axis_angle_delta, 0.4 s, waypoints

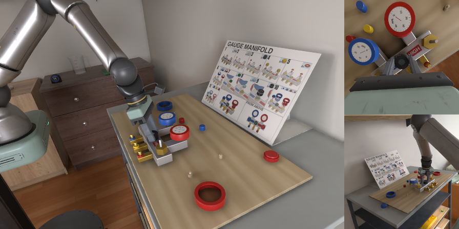R 499 -273 58, 21 -13 -97, -55 -83 0, 38. Camera 349 -864 439, 32 83 -46, 91 -41 -11

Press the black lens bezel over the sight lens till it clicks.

position: 0.0 0.0 -1.7; rotation: 0.13 0.99 0.04 0.3; gripper: 2.9
